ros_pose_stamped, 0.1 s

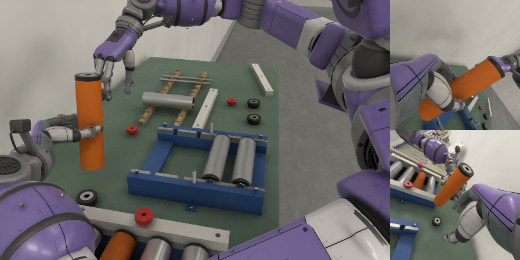R 580 -158 1037, 2 18 -98, 31 93 18, 54, tips 15 12 125, 23 81 126, 6 81 125, -10 40 66. L 586 -25 1021, -51 -85 -15, -86 50 8, 42, tips 15 -18 124, 21 -75 126, 3 -75 125, -13 -75 121. Base. Camera 262 481 1345, 18 -84 -51, -98 -21 1
right_pose: {position: {x: 0.5798, y: -0.1577, z: 1.0367}, orientation: {x: -0.158, y: -0.983, z: -0.093, w: 0.004}}
right_gripper: {position: 0.0543}
right_thumb: {thumb_x: 0.0152, thumb_y: 0.0121, thumb_z: 0.1246}
right_index: {index_x: 0.0234, index_y: 0.0815, index_z: 0.1257}
right_middle: {middle_x: 0.0064, middle_y: 0.0814, middle_z: 0.1253}
right_ring: {ring_x: -0.0100, ring_y: 0.0399, ring_z: 0.0663}
left_pose: {position: {x: 0.5855, y: -0.0255, z: 1.0208}, orientation: {x: 0.402, y: -0.643, z: 0.298, w: 0.580}}
left_gripper: {position: 0.0417}
left_thumb: {thumb_x: 0.0150, thumb_y: -0.0181, thumb_z: 0.1245}
left_index: {index_x: 0.0207, index_y: -0.0746, index_z: 0.1255}
left_middle: {middle_x: 0.0033, middle_y: -0.0749, middle_z: 0.1254}
left_ring: {ring_x: -0.0125, ring_y: -0.0746, ring_z: 0.1211}
base: {forward: 0.0000, left: 0.0000, turn_left: 0.000}

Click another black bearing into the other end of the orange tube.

right_pose: {position: {x: 0.5793, y: -0.1583, z: 1.0370}, orientation: {x: -0.158, y: -0.983, z: -0.094, w: 0.003}}
right_gripper: {position: 0.0546}
right_thumb: {thumb_x: 0.0156, thumb_y: 0.0124, thumb_z: 0.1246}
right_index: {index_x: 0.0233, index_y: 0.0814, index_z: 0.1257}
right_middle: {middle_x: 0.0059, middle_y: 0.0810, middle_z: 0.1253}
right_ring: {ring_x: -0.0100, ring_y: 0.0399, ring_z: 0.0655}
left_pose: {position: {x: 0.5850, y: -0.0260, z: 1.0216}, orientation: {x: 0.402, y: -0.643, z: 0.298, w: 0.579}}
left_gripper: {position: 0.0265}
left_thumb: {thumb_x: 0.0158, thumb_y: -0.0419, thumb_z: 0.1193}
left_index: {index_x: 0.0208, index_y: -0.0612, index_z: 0.1222}
left_middle: {middle_x: 0.0037, middle_y: -0.0686, middle_z: 0.1241}
left_ring: {ring_x: -0.0122, ring_y: -0.0709, ring_z: 0.1204}
base: {forward: -0.0018, left: 0.0254, turn_left: 0.000}
